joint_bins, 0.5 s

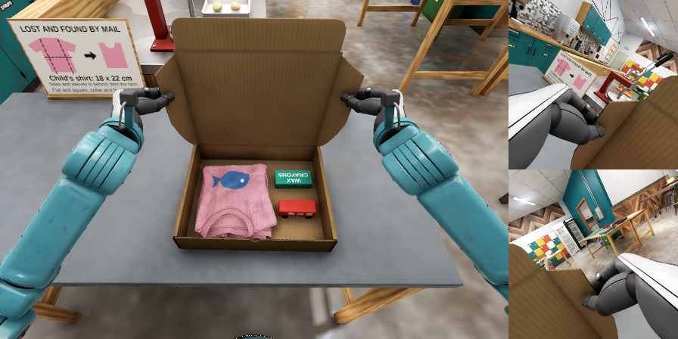R joints 28 35 -30 125 -9 -65 128, 575 -193 246, 76 57 -31, 60 -80 0, 0, tips 16 40 124, 23 51 126, 5 53 126. L joints 25 28 -27 125 -12 -66 121, 573 180 248, 77 -56 -31, -59 -81 0, 0, tips 16 -40 124, 23 -52 126, 5 -54 125. Torso joints 310. Base. Head 0 52. Camera 143 0 559, 62 0 -79, 0 -100 0

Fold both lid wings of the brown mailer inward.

134 90 110 125 72 76 135 0 128 127 128 128 127 128 128 127 127 132 91 109 122 64 85 139 0 128 128 128 128 128 128 128 128 128 128 128 128 128 128 128
